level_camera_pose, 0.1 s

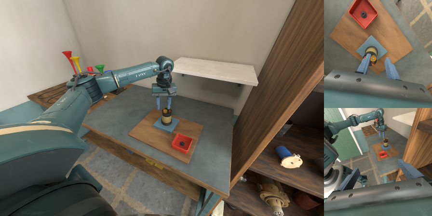R 385 180 82, -67 43 60, 64 -7 76, 110. L 8 358 502, -1 100 1, -100 -1 -8, 41. Base. Head 34 36. Camera 536, 0 59 81, 100 0 0
R596545271433543560564493576110 L502589375499600501400499492041 B500500500 E500500

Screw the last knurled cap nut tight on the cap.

L500587371500600500409500459076
